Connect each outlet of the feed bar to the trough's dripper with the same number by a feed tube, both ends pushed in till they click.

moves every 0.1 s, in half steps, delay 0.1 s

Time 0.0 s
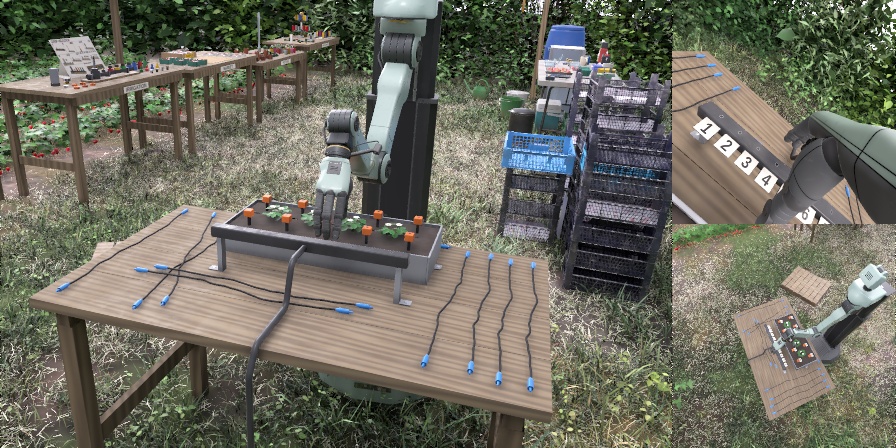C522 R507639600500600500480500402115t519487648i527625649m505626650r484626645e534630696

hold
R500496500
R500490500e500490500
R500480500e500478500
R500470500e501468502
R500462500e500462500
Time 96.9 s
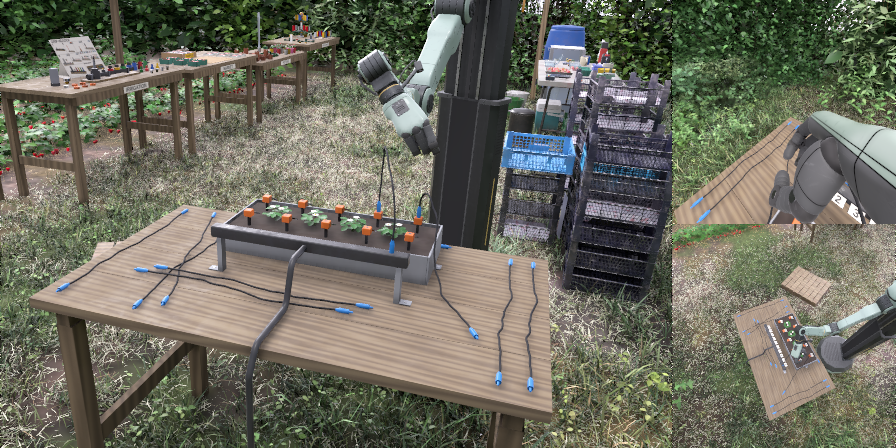C522 R564594611555582513510509401010t522536628i524577630m508553590r487549579e562580703

B554500500
B551500500
B545500500
B537500500
B527500500
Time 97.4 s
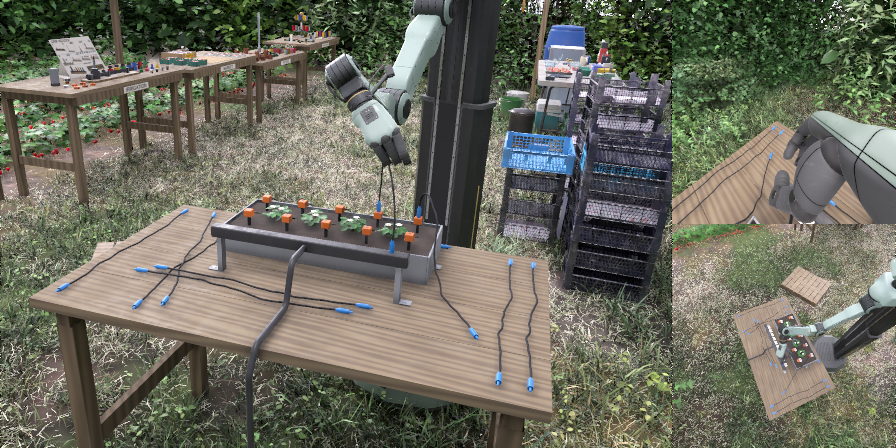C522 R544594589555582514510510401010t522536628i524577630m508553590r487549579e543580682

B514500500
B506500502
B508500507
B517500515
B527501523
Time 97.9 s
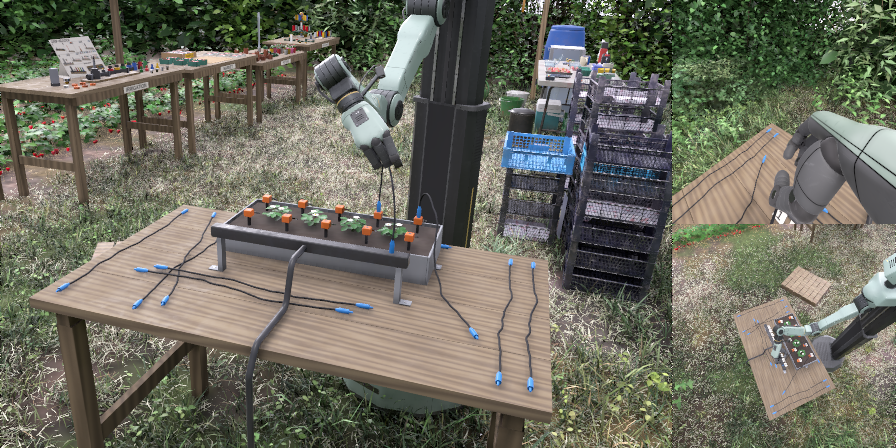C522 R540593583555582514511509401010t522536628i524577630m508553590r487549579e537580675

B536501531
R499504492 B544501536
B550502541
B554502546
B557502546
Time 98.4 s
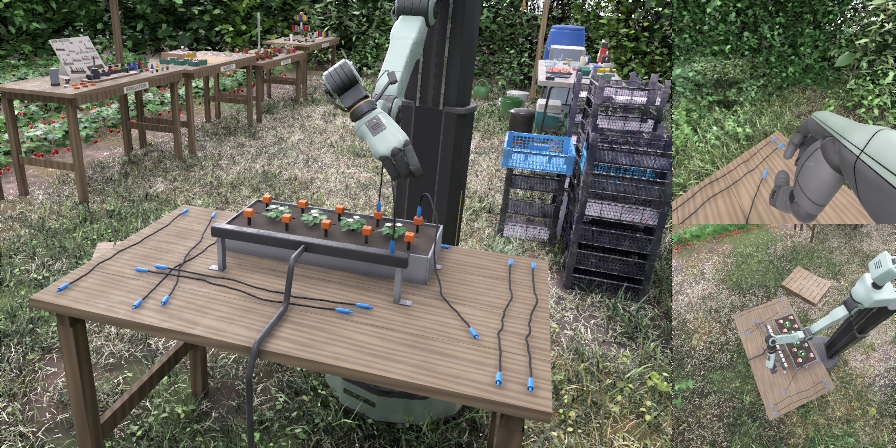C522 R549594562553582521523509403010t522536628i524577630m508553590r487549579e535580652

R499502498 B558503548
B557503549
B555502544
B552502540
B546502539
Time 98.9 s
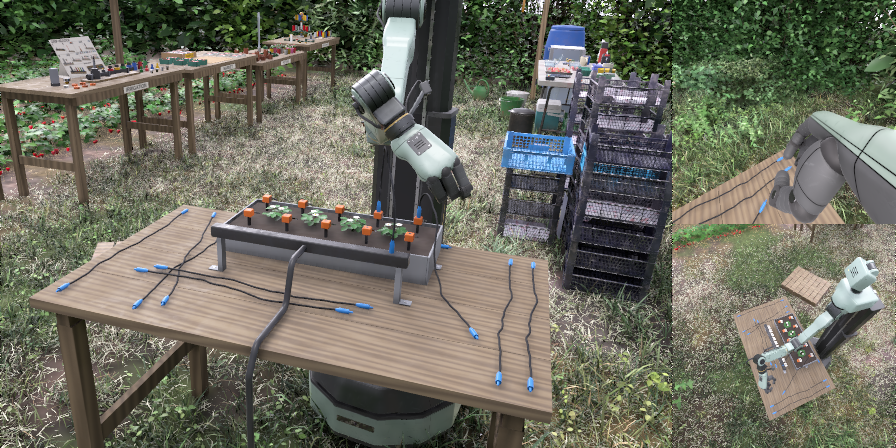C522 R566594532548582530540510409010t522536628i524577630m508553590r487549579e536580619

B538502533
B530501524
B521501516
R498496505 B512501509
hold
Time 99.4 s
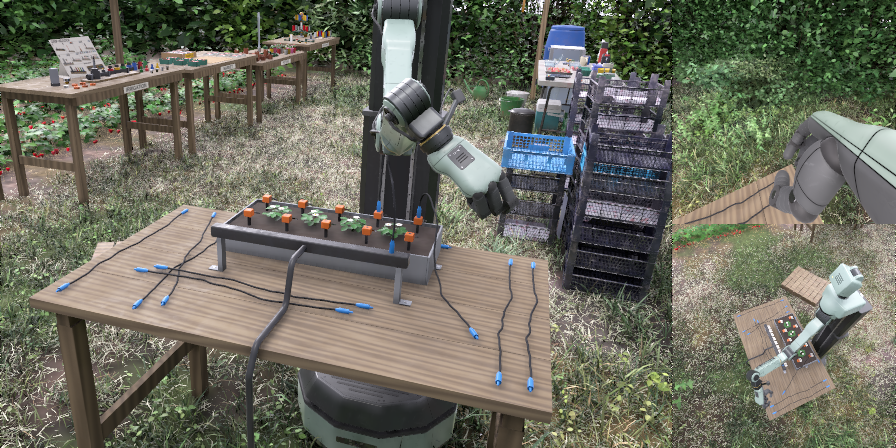C522 R580594516544582536551510414010t522536628i524577630m508553590r487549579e540580599

hold
hold
hold
R499502498
hold
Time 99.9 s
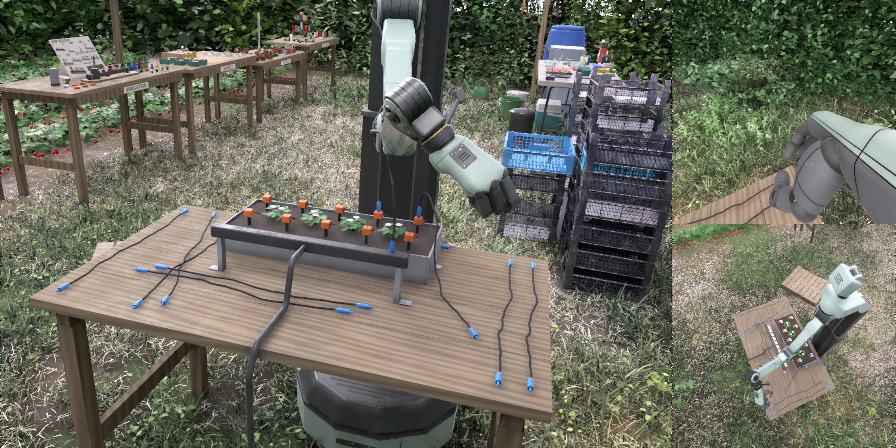C522 R580594516544582536551509414010t522536628i524577630m508553590r487549579e540580598

hold
hold
R505518507499492503500 B500500500
R509540514496482506500
R515556518494474506500
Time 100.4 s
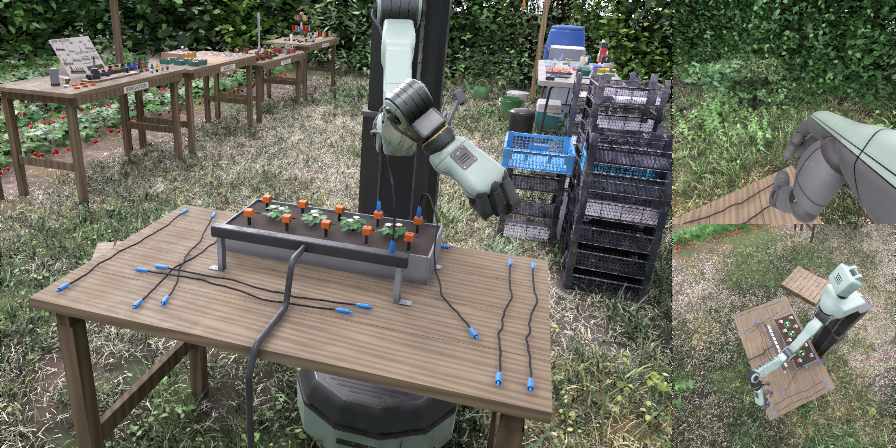C522 R580595516543583536553510416010t522536628i524577630m508553590r487549579e540580598

R516562520491468510500
R516572526488462513500
R518584532486456515500
R519594536484454516500
R518598538482452515500
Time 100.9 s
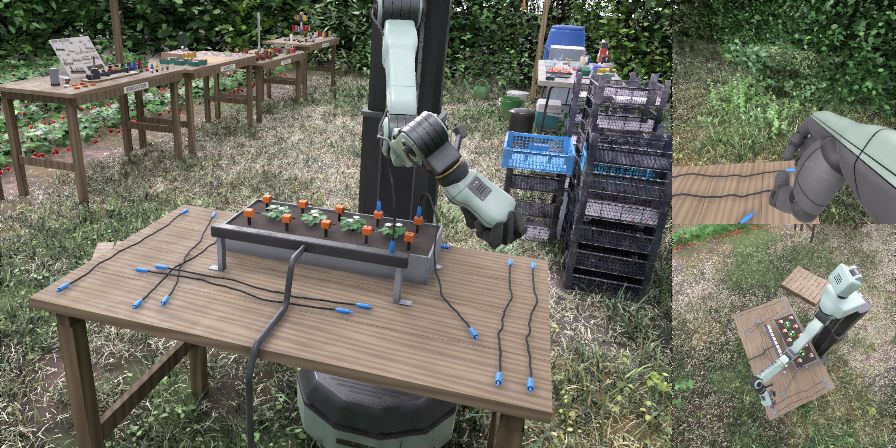C522 R583615523521590539577509437010t522536628i524577630m508553590r487549579e544582600

R517602541479450514500
R515602542479450514500
R511598538478452510500
R508592535477456508500
R506584530479460505500
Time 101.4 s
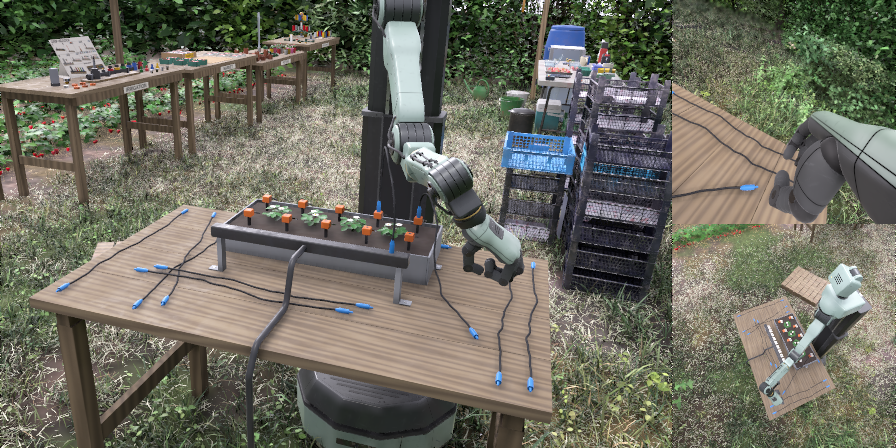C522 R586644533494597524597512477010t522536628i524577630m508553590r487549579e551588607

R504576524480462505500
R503566520482468504500
R502556516484472502500
R501544510487480500500
R500534506492488501500
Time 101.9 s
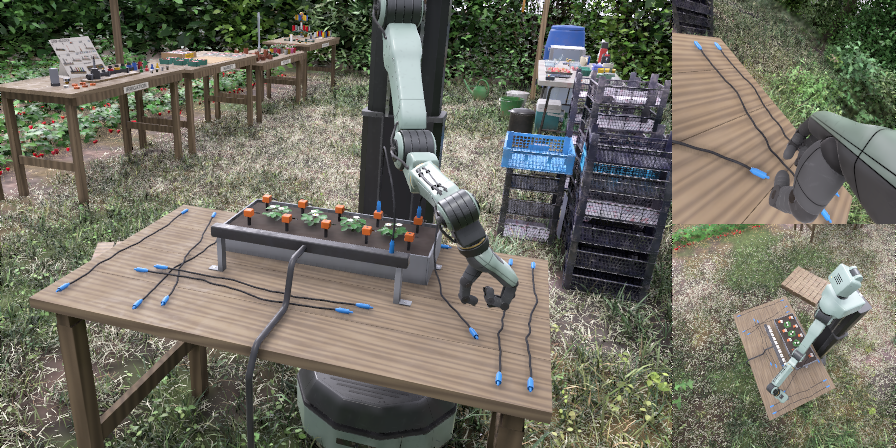C522 R587664539485599502599515508010t522536628i524577630m508553590r487549579e553594614

R499520504498494501500
R500506500500498500500
hold
hold
R496520508500502489500
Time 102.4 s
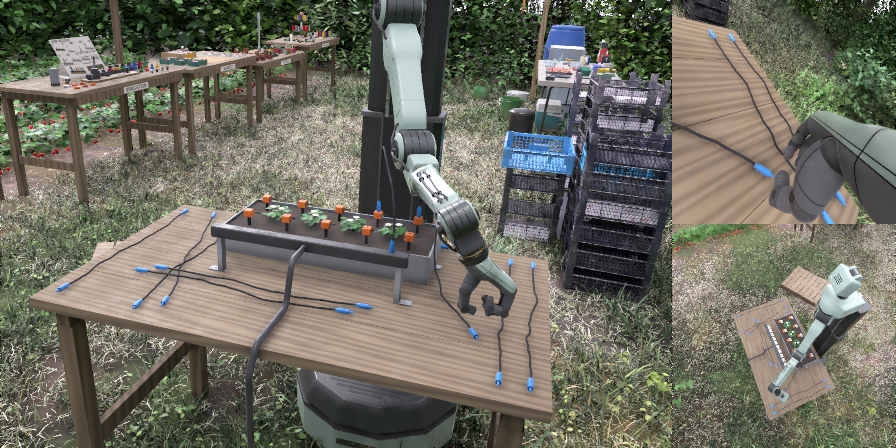C522 R587669539484599498598516514010t522536628i524577630m508553590r487549579e554594615

R494540513502504476500
R490554514503504471500
R491554512503502473500
R494544508503502484500
R499530503
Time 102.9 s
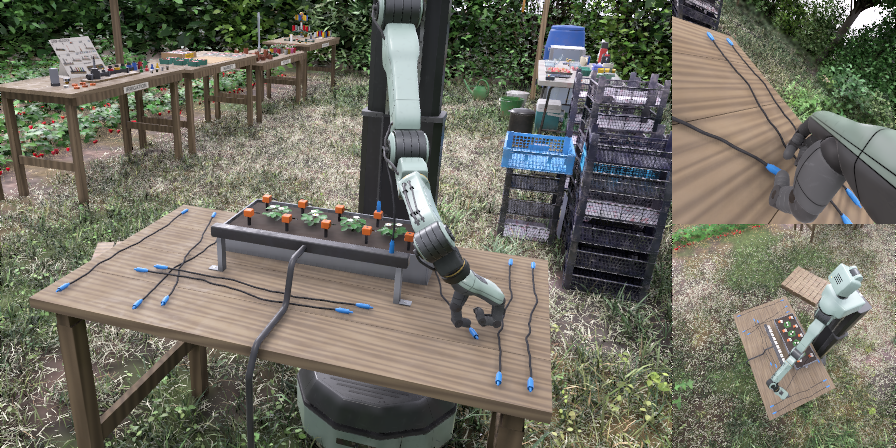C522 R587680543503600501599496512010t522536628i524577630m508553590r487549579e549594613

R500520500
R501512502
R500504500
hold
Rt500501501i500498500
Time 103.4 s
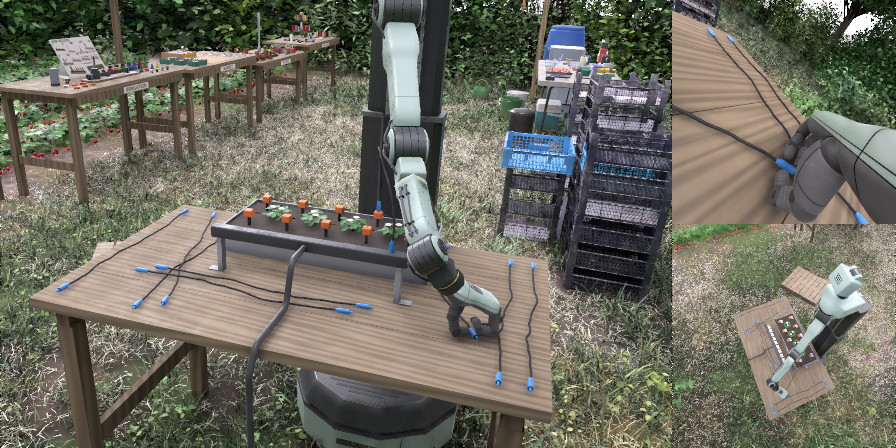C522 R586685543505600501599494511010t523536628i524577630m508553590r487549579e548591610

Rt500504501i500495500
hold
Ri500495500
Ri501495500
Ri501495500
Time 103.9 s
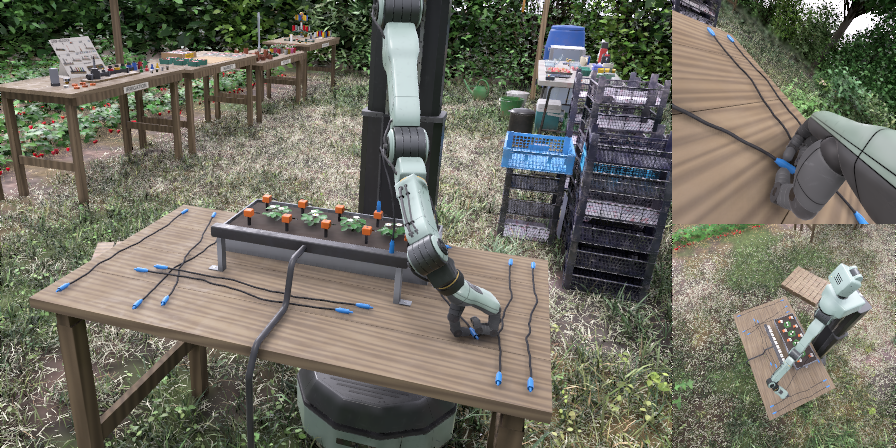C522 R586685543505600501599495511004t523540628i524572631m508553590r487549579e548591610

Rt500502500i501495500
Rt500503500i499500500
Rt500501499i500499499m500500499
Rt500504498i500496498m500500496r500500497
Rt500506497i501493496
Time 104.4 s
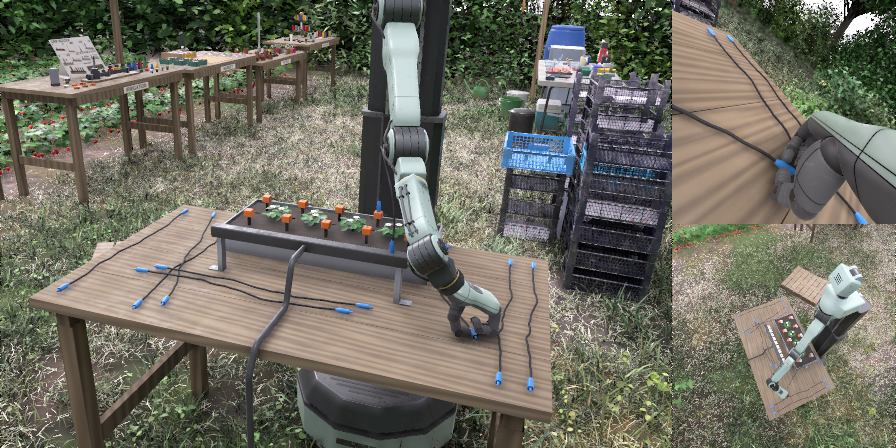C522 R586685543505600501599495511000t522541628i524568630m508553589r487549579e548591610

Ri501494497m500500496r500500496
Rt501507498i501494498m500500496r500500497
Ri501494498m500500496r500500497
Rm500500496r500500497
Rt502509497i502491496m500500496r500501497
